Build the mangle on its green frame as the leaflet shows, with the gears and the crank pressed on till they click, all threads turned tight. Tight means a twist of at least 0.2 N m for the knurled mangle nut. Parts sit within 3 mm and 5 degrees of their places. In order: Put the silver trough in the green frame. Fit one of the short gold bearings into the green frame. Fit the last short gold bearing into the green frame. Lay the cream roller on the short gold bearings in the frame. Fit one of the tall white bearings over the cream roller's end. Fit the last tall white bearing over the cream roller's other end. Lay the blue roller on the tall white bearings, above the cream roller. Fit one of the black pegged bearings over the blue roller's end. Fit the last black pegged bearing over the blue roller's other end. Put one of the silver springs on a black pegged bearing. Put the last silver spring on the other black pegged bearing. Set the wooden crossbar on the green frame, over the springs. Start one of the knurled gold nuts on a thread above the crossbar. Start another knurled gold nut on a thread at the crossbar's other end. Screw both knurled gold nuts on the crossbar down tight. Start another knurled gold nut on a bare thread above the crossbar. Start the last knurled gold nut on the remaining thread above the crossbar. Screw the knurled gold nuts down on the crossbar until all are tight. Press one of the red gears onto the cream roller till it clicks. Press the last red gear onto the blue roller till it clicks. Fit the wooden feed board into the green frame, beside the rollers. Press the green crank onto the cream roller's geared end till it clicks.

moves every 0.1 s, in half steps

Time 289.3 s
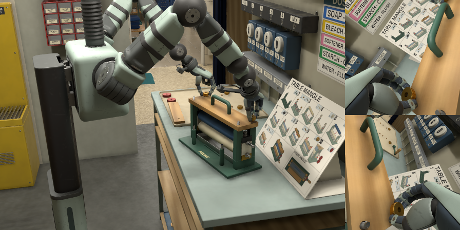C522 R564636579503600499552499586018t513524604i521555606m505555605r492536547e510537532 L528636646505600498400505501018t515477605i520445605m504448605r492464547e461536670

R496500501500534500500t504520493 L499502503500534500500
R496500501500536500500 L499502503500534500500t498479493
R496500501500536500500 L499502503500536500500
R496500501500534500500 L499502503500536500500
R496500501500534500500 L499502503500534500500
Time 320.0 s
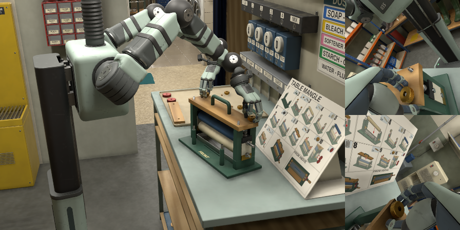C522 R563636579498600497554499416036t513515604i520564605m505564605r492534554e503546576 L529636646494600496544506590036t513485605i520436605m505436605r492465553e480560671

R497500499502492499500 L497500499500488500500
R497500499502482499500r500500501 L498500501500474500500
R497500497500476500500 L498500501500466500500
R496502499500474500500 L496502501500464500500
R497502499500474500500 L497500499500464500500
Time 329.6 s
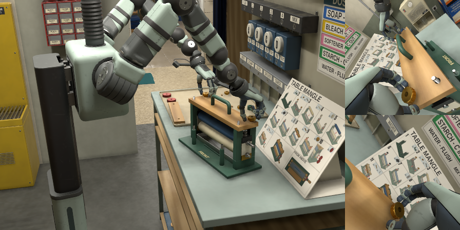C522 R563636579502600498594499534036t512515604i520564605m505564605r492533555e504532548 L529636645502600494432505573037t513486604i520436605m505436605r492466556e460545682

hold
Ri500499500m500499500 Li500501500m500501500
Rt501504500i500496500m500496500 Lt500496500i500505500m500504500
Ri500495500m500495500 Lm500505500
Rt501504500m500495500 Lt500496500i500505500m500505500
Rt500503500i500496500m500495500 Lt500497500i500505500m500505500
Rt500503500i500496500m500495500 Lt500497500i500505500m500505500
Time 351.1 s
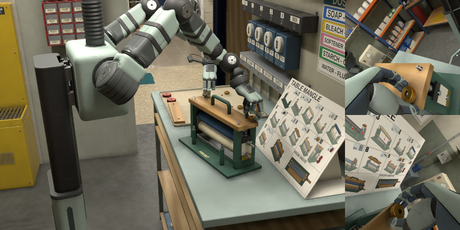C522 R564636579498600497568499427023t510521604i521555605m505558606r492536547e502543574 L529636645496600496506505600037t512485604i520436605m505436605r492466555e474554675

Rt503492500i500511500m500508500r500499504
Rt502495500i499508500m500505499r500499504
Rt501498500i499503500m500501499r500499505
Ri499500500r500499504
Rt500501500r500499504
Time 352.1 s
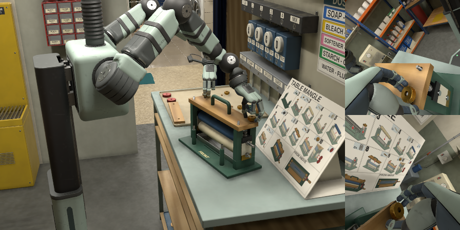C522 R564636579498600497569499427036t513515604i520564605m505564605r492534555e502542573 L529636645496600496506505600037t512485604i520436605m505436605r492466555e474554675

hold
hold
hold
R497502499
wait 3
L497500499500498500500
L497500499497488499500
L498502501497478499500
L496502501500472500500e481492519
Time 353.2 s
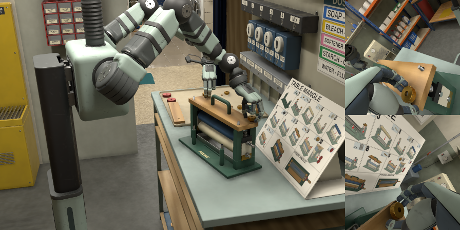C522 R564636579498600497569499427036t513515604i520564605m505564605r492534555e502542573 L529636645497600494495506600037t512485604i520436605m505436605r492466555e472553677

L498500501500470500500
L497500499499472498500
L497502499500474500500
L497500499500484500500
hold
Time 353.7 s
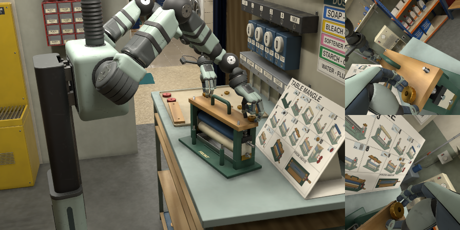C522 R564636579498600497569499427036t513515604i520564605m505564605r492534555e502542573 L529636645498600494475506597037t512485604i520436605m505436605r492466555e468551680

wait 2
Lt500497500i500503500m500504500
Lt500495500i500505500m500505500
Lm500505500
Lt500496500i500504500m500505500
Lt500497500i500504500m500505500
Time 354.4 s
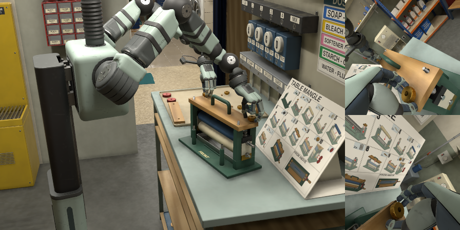C522 R564636579498600497569499427036t513515604i520564605m505564605r492534555e502542573 L529636645498600494475506597027t512481604i520441605m505442605r492466555e467551680

Lt500497500i500504500m500505500
Lt500497500i500504500m500505500
Lt500496500i500499500m500505500
Lt501500500i500501500m500501500
Lt501492498i499505499m500504498r500500499
Lt502484496i499509498m500508496r500500497
Lt501486496i499507498m500507496
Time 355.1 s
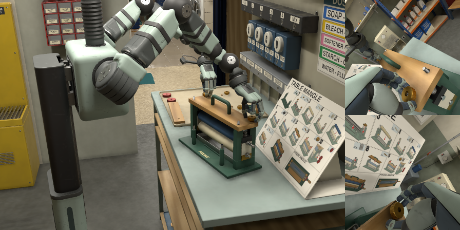C522 R564636579498600497569499427036t513515604i520564605m505564605r492534555e502542573 L529636645498600494475506597019t512477604i520444605m505447605r492466554e468551680

L497502499500502500500t502485496i499508498m500508497
L497502499502508499500r500500498
L499502498502510499500r500500498
Lr500500498
Lt501484495r500500498
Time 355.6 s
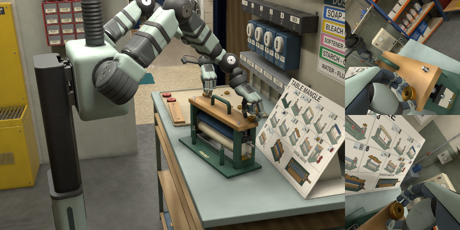C522 R564636579498600497569499427036t513515604i520564605m505564605r492534555e502542573 L529636645498600495480505598018t513477604i520445605m506448605r492466551e469551679

Lt501483494i499509497m499508496r500500498
Lr500499498
L497500499500504500500t502476491i498513496m499511495
L497500499500514500500t502474489i498514495m500512494r500499499
L497502497500522500500t502472488i498516494m500514493r500499499
L497500497500524500500t502471487
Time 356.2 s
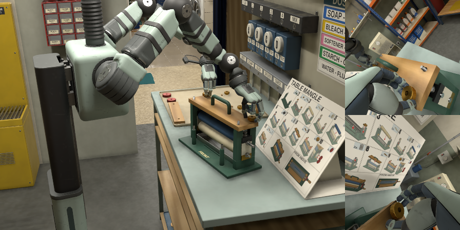C522 R564636579498600497569499427036t513515604i520564605m505564605r492534555e502542573 L529636645498600495489505599016t514476604i520445605m506449605r492465548e470552679

L497500497501518502500t502468485i498518493m498516492
L495500497500510500500t502467484i497519493r500499499
Lt501467484
Lm503508496
Li498521492m503505498
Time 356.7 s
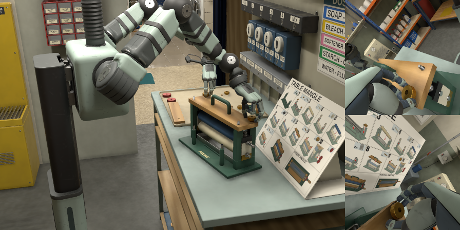C522 R564636580498600497569499427036t513515604i520564605m505564605r492534555e502542573 L530636646497600495497505600012t515475604i519444606m502456602r492463547e472553678

Lt500483494i499511497m502503499
Lt500501500i499500500m498501499
Li499500500m498500499
Lt499501500i499499500
Lm499499500
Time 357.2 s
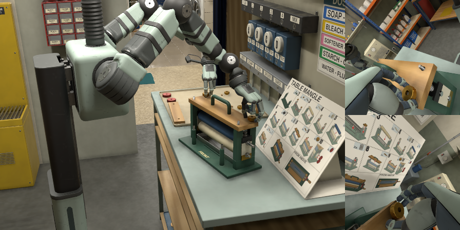C522 R564636579498600497569499427036t513515604i520564605m505564605r492534555e502542573 L530636645497600495497505600017t515478604i519442606m501455602r492463547e472553678

Lt499500500i500499500m499498500r500500501
R497502499 Lt499504500i500495500m499489502r500501503
Lt499508500i500492499m501482502r500501504
Lt499508500i500494499m504479502r500501504
Lt499504500i500498500m505489501r500501504
Lm503497501r500501504
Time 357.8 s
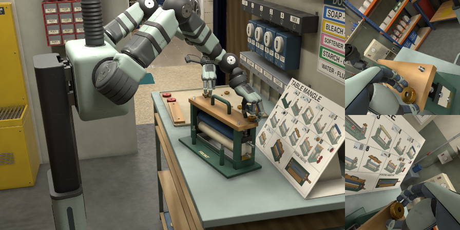C522 R564636579498600497569499427036t513515604i520564605m505564605r492534555e502542573 L529636645497600495497505600037t513485604i519435605m503436605r492465551e472553678

Lm501502500r500501504
Lm500502500
L497502499500498500500i501501500
hold
hold
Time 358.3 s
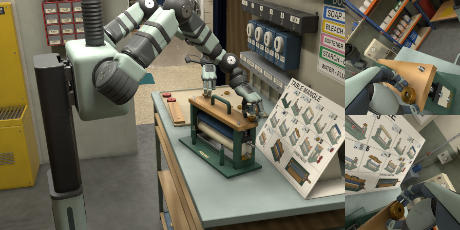C522 R564636579498600497569499427036t513515604i520564605m505564605r492534555e502542573 L529636645497600495496505600036t513485604i520436606m505436605r492466555e472553678

hold
hold
R497496499 L499498498
R497478499 L499482498
R496456495 L498460501
R493440477502494499500 L494442506500496500500
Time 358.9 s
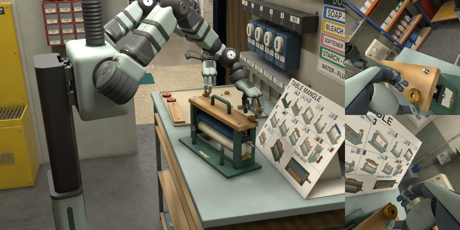C522 R564631579498600497569499427036t513515604i520564605m505564605r492534555e500540572 L529632645497600495496505600036t513485604i520436606m505436605r492466555e470551678

R488436454502484499500 L490436514500490500500
R480452422500474500500 L482450531502480499500
R476472401500468500500 L477468547502472499500
R473484393500466500500 L475480556500466500500
R471486394500466500500 L477484555500466500500
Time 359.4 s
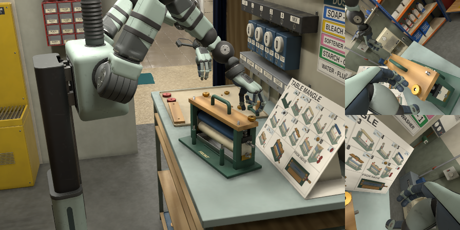C522 R558620556499600498585500448036t513515604i520564605m505564605r492534555e492525552 L525620657499600495473505596036t513485604i520436606m505436605r492466555e458543682

R471486394500466500500 L475484556502468499500
R474486395500466500500 L475482554502468499500
R477490411500470500500e459486410 L480486544500474500500
R481494431500476500500e455484497 L485490532500480500500
R484492442500480500500e456482562 L487492531501482502500
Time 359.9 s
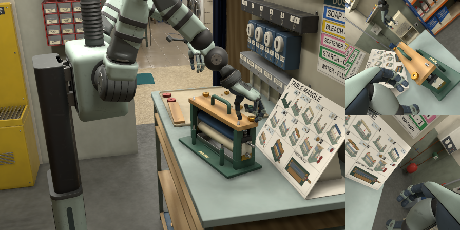C522 R552617533499600498596500473036t513515604i520564605m505564605r492534555e481519532 L520616668500600495451504587036t513485604i520436606m505436605r492466555e446540687

R486488448499482498500e470490558 L487494531501482502500
R485490450500484500500e484496524 L487494527502484499500
R489494459500488500500e495498504 L490494514502490499500
hold
hold
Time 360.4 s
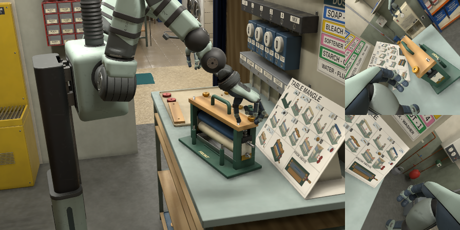C522 R550615524500600498599500483036t513515604i520564605m505564605r492534555e477517539 L518614673500600496442503582036t513485604i520436606m505436605r492466555e441538688

hold
R498502501
L497500499
hold
R495502497
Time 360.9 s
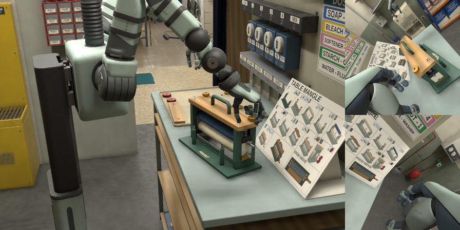C522 R550615524500600498598500483036t513515604i520564605m505564605r492534555e477517539 L518615673500600496443503582036t513485604i520436606m505436605r492466555e441538688

R495502497
hold
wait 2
B501502501
B502509502
B505518504
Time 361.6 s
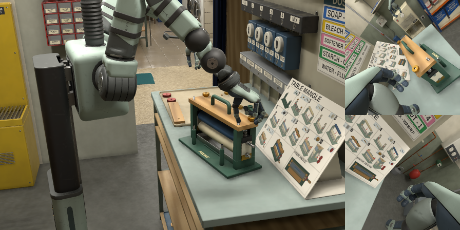C522 R550615525500600498599500483036t513515604i520564605m505564605r492534555e477517540 L518614674500600496442503582036t513485604i520436606m505436605r492466555e441538689

B507526507
B509534509
B511542511
B513549512
B514554514
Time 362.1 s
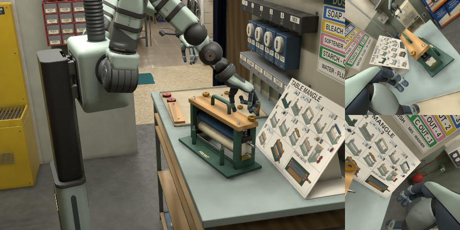C522 R550615550500600498599500486036t513515604i520564605m505564605r492534555e476517562 L513614698500600496440503580036t513485604i520436606m505436605r492466555e435538710

B515558515
B516561516
B516564516
B516564516
B516563516
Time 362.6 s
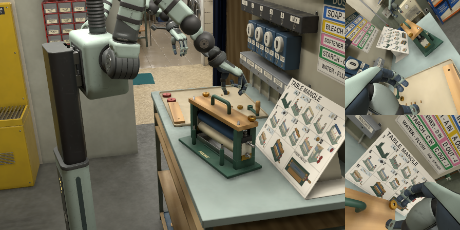C522 R548615591500600498600500492036t513515604i520564605m505564605r492534555e473517599 L502615737500600496435503576036t513485604i520436606m505436605r492466555e424538744

B516561516
B515558515
B514554514
B512548513
B511541511
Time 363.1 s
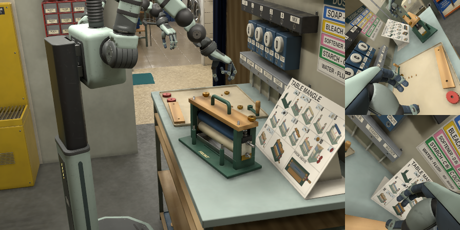C522 R543615630500600497600500498036t513515604i520564605m505564605r492534555e469517633 L490615772500600496431503572036t513485604i520436606m505436605r492466555e412538775

B509534509
B507526506
B504518504
B502509502
hold
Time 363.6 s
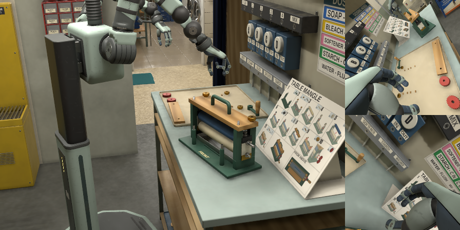C522 R541615645500600497600500500036t513515604i520564605m505564605r492534555e466517647 L484615787501600496429503571036t513485604i520436606m505436605r492466555e406538787

hold
hold
hold
hold
hold
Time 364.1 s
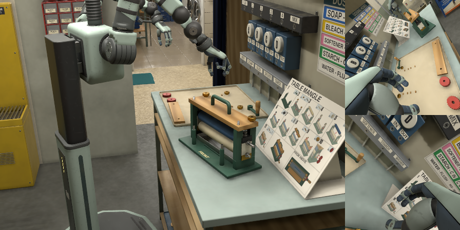C522 R541615644500600498600500500036t513515604i520564605m505564605r492534555e466517646 L484615786500600496429503571036t513485604i520436606m505436605r492466555e406538787

hold
hold
R507512515500496500500e515506522
R516524537500490500500e531514547
R527536559500484500500e546526567
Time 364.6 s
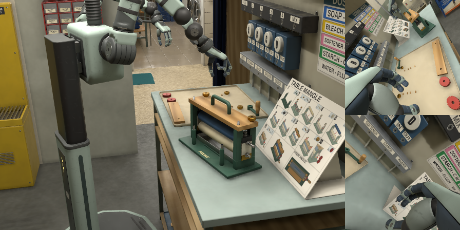C522 R543617648500600498600500503036t513515604i520564605m505564605r492534555e470518651 L484614786500600496429503571036t513485604i520436606m505436605r492466555e406538787

R535542571502482499500e552532561
R536548577502480499500
R536548577502478499500
R536548577502478499500
R539548578502478499500
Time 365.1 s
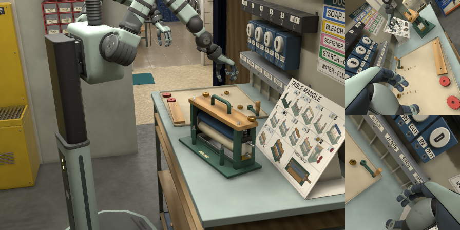C522 R553629668500600498598500522036t513515604i520564605m505564605r492534555e484528663 L484615786500600496429503571036t513485604i520436606m505436605r492466555e406538787

R539550580502478499500
R538550580502480499500e548548521
R537548579500480500500
R537548579500478500500
R537548579502478499500
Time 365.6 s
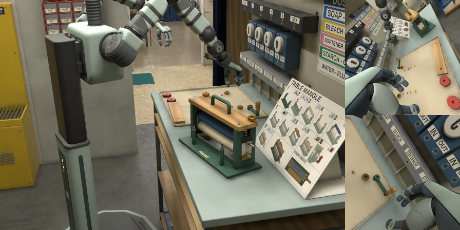C522 R564642690500600499591501541036t513515604i520564605m505564605r492534555e496541670 L484615786500600496429503571036t513485604i520436606m505436605r492466555e406538787

R539548578502478499500
R539548578502478499500
R537548579502480499500
R536546575502480499500
R533544572502480499500
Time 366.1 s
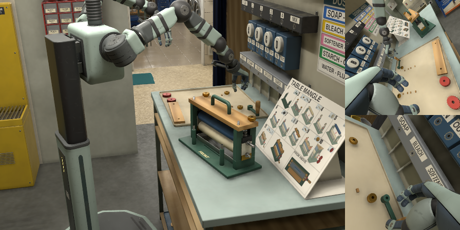C522 R574655711499600500582501558036t513515604i520564605m505564605r492534555e506560676 L484615786500600496429503571036t513485604i520436606m505436605r492466555e406538787

R527536554501484497500
R518524538501490497500
R508510520
hold
R497500499500500500500
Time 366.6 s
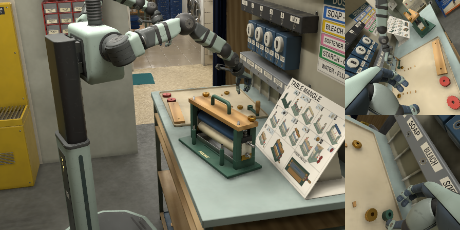C522 R579660721500600500577500564036t513515604i520564605m505564605r492534555e509571678 L484615786500600496429503571036t513485604i520436606m505436605r492466555e406538787

hold
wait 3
R499500498
R500500500
R500500500
hold
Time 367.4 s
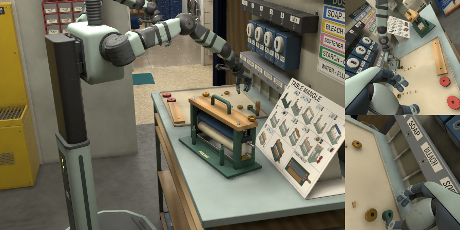C522 R579660721500600500577500564036t513515604i520564605m505564605r492534555e509571678 L484615786500600496429503571036t513485604i520436606m505436605r492466555e406538787

hold
R496518501
R495540506
R492562509
R492570509
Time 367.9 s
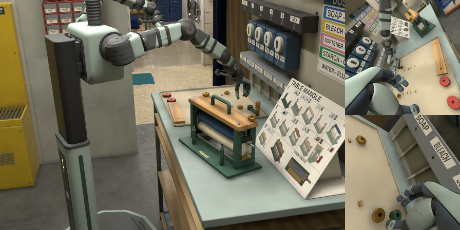C522 R578670722500600500576500564036t513515604i520564605m505564605r492534555e510577679 L484615786500600496429503571036t513485604i520436606m505436605r492466555e406538787

R493568504
R496558501
R497542499
R497528499
R497514499
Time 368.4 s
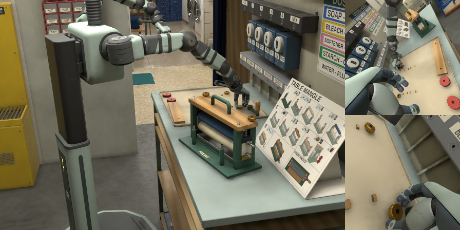C522 R577681723500600500576500564036t513515604i520564605m505564605r492534555e511589679 L484615786500600496429503571036t513485604i520436606m505436605r492466555e406538787

hold
R499500498
hold
Rt500501500i500498500m500499500
Rt500505500i500495500m500496500
hold
Ri500495500m500496500
Rt500504500i500495500m500496500
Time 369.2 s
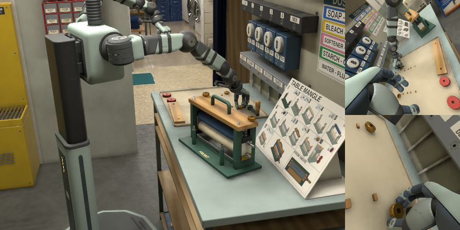C522 R577682723500600500576500564028t513519604i520559605m505560605r492534555e511590679 L484615786500600496429503571036t513485604i520436606m505436605r492466555e406538787

Rm500496500
Rt500504500m500496500
Rt500502500m500499500
Rt500507498i499496499m500498499r500500498
Rt501509498i499495499
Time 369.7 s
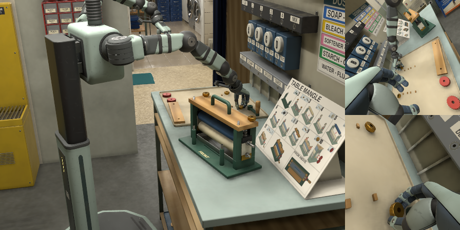C522 R578682723500600500576500564021t513522604i520556605m505556605r492534554e511590679 L484615786500600496429503571036t513485604i520436606m505436605r492466555e406538787

R497498499t501510498i499494499m500496499r500500497
R497482499t501511497i499492498m500494498
R499460498t501513497i499491498m500493498r500500498
R499434498t501514496r500500498
R495416497500496500500t501515496m500493498r500500498
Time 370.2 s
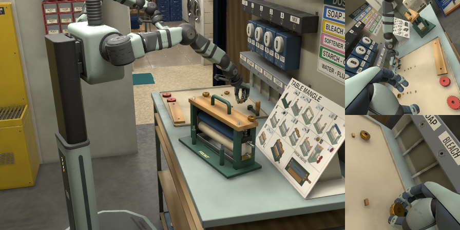C522 R578671723500600500576500565019t513523604i521554606m505555605r492534551e511582679 L484615786500600496429503571036t513485604i520436606m505436605r492466555e406538787

R487408492500488500500r500500498
R478414482500478500500
R471434475501468502500t501513497m499494498r500501498
R467454475499464503500t501511497i498493498m499495498
R466462473498462501500t501510497i499494498m500496498r500501498
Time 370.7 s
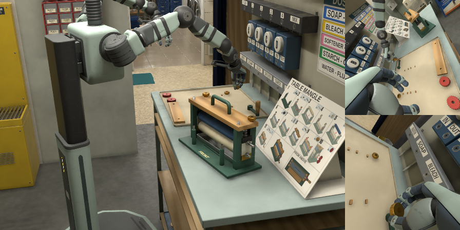C522 R571653718500600500558500582019t512523604i520554606m505555605r492535548e508564675 L484615786500600496429503571036t513485604i520436606m505436605r492466555e406538787

R465462473500462500500t501508498i499495498m500497499
R465462473500462500500t501507498r500501499
R465462473500462500500t502510498m500496499
R466462471500462500500t502515496i499492498m500494498
R465464473501462502500t502518494i498491497m500492497
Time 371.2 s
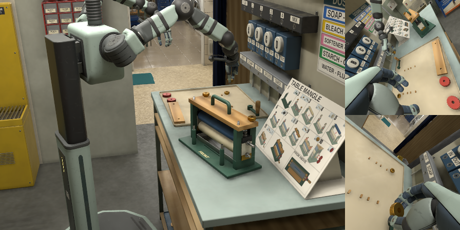C522 R562642711501600500526500597019t513523604i521554605m505555605r492536547e507555669 L484615786500600496429503571036t513485604i520436606m505436605r492466555e406538787

R465464473501464502500
R465464473500462500500t502517495
R466462473500462500500t501516495
R465462473500462500500
R465464473500462500500t501515496i499491498m500493498
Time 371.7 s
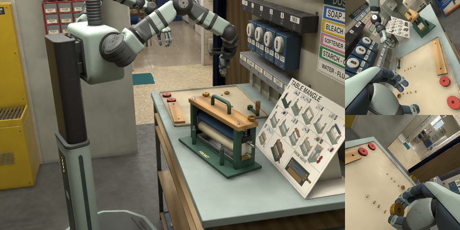C522 R553632704501600500491500600019t513523604i520554605m505555605r492536547e506549663 L484615786500600496429503571036t513485604i520436606m505436605r492466555e406538787

R465464473498464501500t501514496
R465462473499464503500i499492498m499494498
R465462473501462502500t501512497i499493498m499495498
R466464471500462500500t501509498i499494498m500496498
R466464473500462500500t500507499i499495499m500497499e496484474
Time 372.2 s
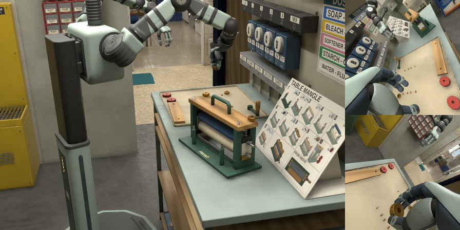C522 R544622697500600500458500591020t513522604i520554605m505555605r492536547e505545659 L484615786500600496429503571036t513485604i520436606m505436605r492466555e406538787

R465464475500464500500t500507499i499496499m500498499e497482470
R467464475500466500500r500500501e495484470
R473474479498472501500t501507498e497490476
R481482485498480501500i500497499e498494482
R489490493500490500500t501506499r500499501
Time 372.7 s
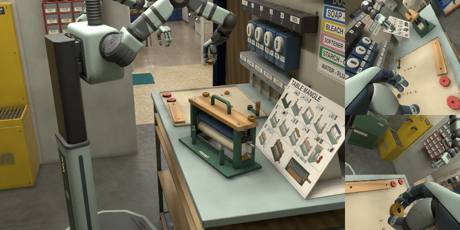C522 R538615692500600500436501577020t513522604i520554606m505555605r492536548e503541652 L484615786500600496429503571036t513485604i520436606m505436605r492466555e406538787

R495498497t501508498i500496499m500497499
Rt501512497i499493498m500495498
Rt501514496i499492498m500494498r500501499
hold
Rt501513497
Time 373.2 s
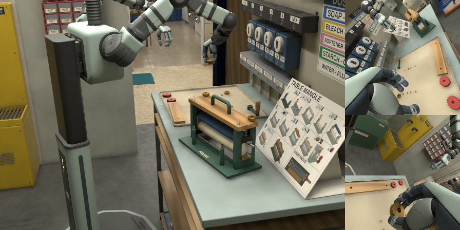C522 R538615693500600500436500577019t513523604i521554606m505555605r492536548e503541652 L484615786500600496429503571036t513485604i520436606m505436605r492466555e406538787

Rt501512497i498493498
R496502499t501511497i498494498m500495498r500500499
Rt501510498m500496499
Rt501509498i499495499
hold
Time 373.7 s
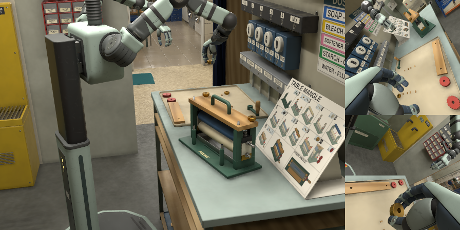C522 R537615693500600500436500577020t513522604i520554606m505555605r492536547e503541652 L484615786500600496429503571036t513485604i520436606m505436605r492466555e406538787

Rt501508498m500497499
Rt500507499i499496499r500500501 B500501497
Rt500505499m500498499 B500502487
Rt500504499i500497499m500499499r500499502 B501504472
R499500498i500498499r500499503 B501507457
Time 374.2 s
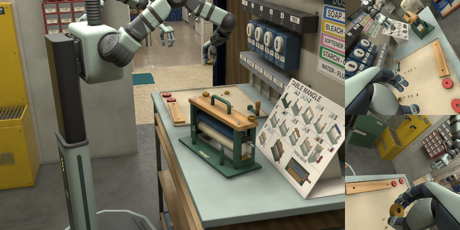C522 R537615686500600500440501580021t512521605i520554606m505555605r492535548e502541649 L490615783500600496434503575036t513485604i520436606m505436605r492466555e410538788

Rt501504499m500499500r500499503 B501509445
Rt501508499i499496499m500497500 B501511436
Rt501512497i499493498m500495498 B502512430
Rt502517495i499491497m500492497r500501498 B502512427
Rt501514496i499492498m500493497 B502512427
